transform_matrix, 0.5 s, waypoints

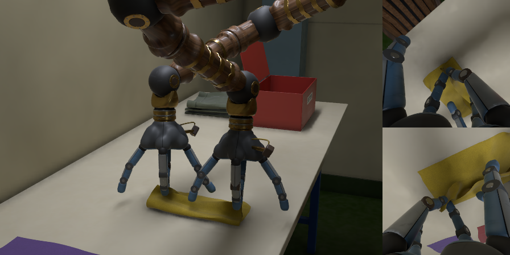R 619 0 49, -6 16 -99, -33 93 17, 0, tips 0 -8 180, 123 0 175, 0 9 179, -116 0 177. L 417 7 49, -3 17 -99, -13 98 17, 0, tips 0 12 181, 115 0 177, 0 -6 181, -116 0 177. Base. Camera 93 1127 589, 35 -89 -29, -93 -37 -1
right matrix: -0.942 -0.330 -0.058 0.619 -0.335 0.928 0.161 0.000 0.001 0.172 -0.985 0.049; gripper: 0.000; thumb: 0.000 -0.008 0.180; index: 0.123 0.000 0.175; middle: 0.000 0.009 0.179; ring: -0.116 0.000 0.177
left matrix: -0.991 -0.134 -0.026 0.417 -0.136 0.976 0.169 0.007 0.003 0.171 -0.985 0.049; gripper: 0.000; thumb: 0.000 0.012 0.181; index: 0.115 0.000 0.177; middle: 0.000 -0.006 0.181; ring: -0.116 0.000 0.177
base: 0.000 0.000 0.000

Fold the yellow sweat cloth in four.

right matrix: -0.942 -0.317 -0.110 0.618 -0.335 0.890 0.309 -0.029 0.000 0.328 -0.945 0.030; thumb: 0.000 0.015 0.164; index: 0.129 0.000 0.170; middle: 0.000 -0.023 0.155
left matrix: -0.991 -0.131 -0.039 0.418 -0.136 0.937 0.320 -0.019 -0.006 0.323 -0.946 0.030; thumb: 0.000 -0.015 0.164; index: 0.116 0.000 0.177; middle: 0.000 0.029 0.157
